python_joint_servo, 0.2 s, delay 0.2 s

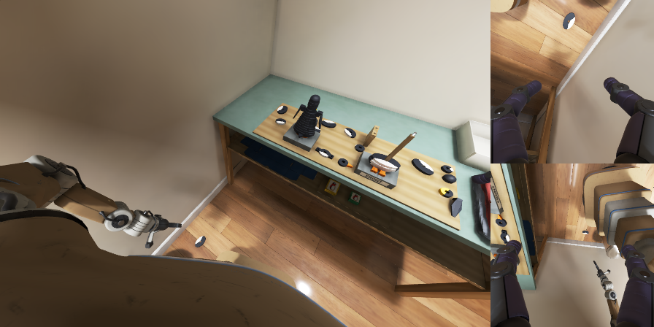R joints 144 59 -113 117 -84 40 -20, 322 -318 1101, 5 26 -97, -98 18 0, 126, tips 0 -74 146, 0 74 147. L joints 34 57 -118 84 6 -29 29, 197 451 566, 26 7 -96, -29 96 0, 81, tips 0 49 146, 0 -48 147. Torso joints 494. Base. Head 20 52. Camera 91 26 1356, 58 21 -79, 34 -94 0
right.servo_j([2.517, 1.027, -1.973, 2.042, -1.466, 0.691, -0.356])
right.gripper.move(0.126)
right.move_thumb(0.000, -0.074, 0.146)
right.move_index(0.000, 0.074, 0.147)
left.servo_j([0.597, 1.002, -2.067, 1.465, 0.108, -0.506, 0.500])
left.gripper.move(0.081)
left.move_thumb(0.000, 0.049, 0.146)
left.move_index(0.000, -0.048, 0.147)
torso.move(0.494)
base.move(0.000, 0.000, 0.000)
head.move(0.351, 0.907)

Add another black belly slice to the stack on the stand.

left.servo_j([0.650, 0.979, -2.190, 1.258, 0.302, -0.162, -0.013])
left.move_thumb(0.000, 0.049, 0.145)
left.move_index(0.000, -0.048, 0.146)
head.move(0.348, 0.907)
